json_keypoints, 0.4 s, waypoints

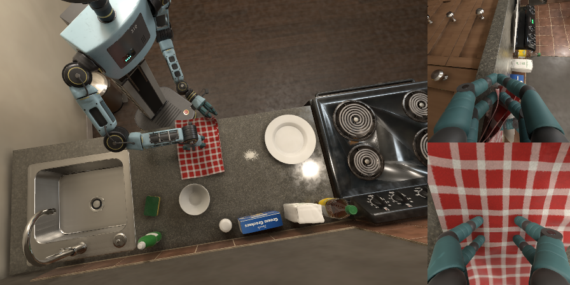R 498 -139 927, 1 -1 -100, 71 71 0, 50, tips 19 -33 131, 19 33 131, -19 33 131, -19 -33 131. L 482 50 930, 97 -6 -24, 24 -1 97, 0, tips 18 2 132, 19 -7 132, -19 -8 133, -19 8 133. Camera 740 -278 2153, -13 17 -98, 81 59 -1
{"right": {"points": [497.8, -137.8, 1047.3, 473.8, -163.2, 927.4, 523.1, -113.9, 927.3], "thumb": [18.6, -32.7, 131.0], "index": [18.6, 33.2, 130.9], "middle": [-18.6, 32.9, 131.3], "ring": [-18.6, -32.7, 131.0]}, "left": {"points": [366.3, 56.8, 959.2, 484.9, 49.6, 939.9, 480.1, 49.9, 920.5], "thumb": [18.2, 2.0, 131.5], "index": [18.6, -7.3, 132.1], "middle": [-18.6, -8.1, 132.8], "ring": [-18.6, 7.7, 132.8]}}

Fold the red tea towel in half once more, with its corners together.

{"right": {"points": [497.7, -137.6, 1045.6, 473.4, -163.6, 925.7, 523.2, -113.7, 925.5], "thumb": [18.6, -33.5, 131.5], "index": [18.6, 33.2, 131.5], "middle": [-18.6, 33.7, 131.2], "ring": [-18.6, -33.7, 131.2]}, "left": {"points": [371.9, 61.6, 958.5, 490.6, 55.4, 939.0, 485.7, 55.6, 919.6], "thumb": [18.3, -22.9, 115.2], "index": [18.6, 28.5, 105.6], "middle": [-18.6, 31.4, 104.8], "ring": [-18.6, -31.3, 103.8]}}
